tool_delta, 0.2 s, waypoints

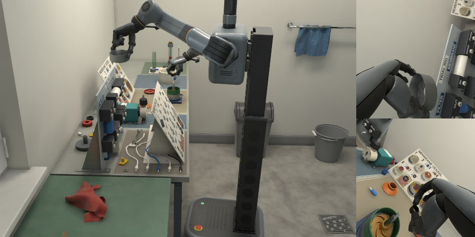R -29 779 2409, -31 95 2, -92 -29 -28, 7, tips 17 29 108, 25 59 109, 6 45 63, -13 42 57. L -241 433 1639, -27 90 -33, 85 7 -52, 51, tips 17 -2 124, 28 -95 125, 6 -45 63, -14 -43 56. Base. Camera 949, 1 41 91, 100 -1 0

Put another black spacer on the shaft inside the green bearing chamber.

R505497505503504501493t502509496i500492495m500500500r500499501 L500500499500500500484t502477499i498522500m500500500r500500500 B500500500
